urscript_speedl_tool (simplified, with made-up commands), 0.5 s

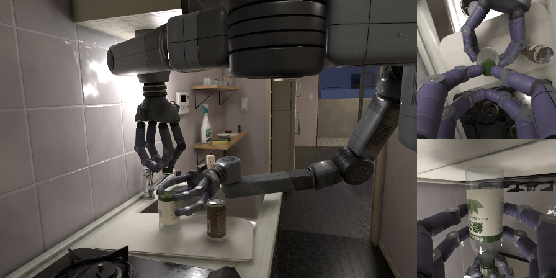R -112 283 725, -67 13 -73, 74 0 -67, 51, tips 22 -35 175, 22 34 175, -22 34 175, -22 -36 175. L -130 175 703, 2 100 5, 86 1 -50, 11, tips 21 15 173, 22 -14 172, -22 -6 171, -22 7 171. Camera 376, 0 15 99, 100 3 0

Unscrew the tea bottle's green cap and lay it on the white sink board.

right: speedl(in_tool([0.000, 0.000, 0.000, 0.00, 0.00, 0.00]), a=5)
right: rq_move(195)
right: set_thumb([0.000, 0.000, 0.000])
right: set_index([0.000, 0.000, 0.000])
right: set_middle([0.000, 0.000, 0.000])
right: set_ring([0.000, 0.000, 0.000])
left: speedl(in_tool([-0.001, 0.009, 0.000, 0.00, 0.00, -0.42]), a=5)
left: rq_move(255)
left: set_thumb([0.000, 0.000, 0.000])
left: set_index([0.000, 0.000, 0.000])
left: set_middle([0.000, 0.000, 0.000])
left: set_ring([0.000, 0.000, 0.000])
